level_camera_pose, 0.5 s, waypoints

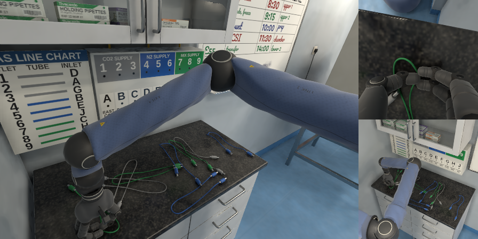R -224 644 373, 0 100 0, -75 0 -66, 0, tips 0 -7 154, 15 8 157, -15 7 157. Base. Camera 644, 3 47 88, 100 -7 0
R444661343500600500425500434000t500500500i500500500m500500500 B500500500

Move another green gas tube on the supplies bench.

R443655344498600501426500433000t500514493i500486494m500487494
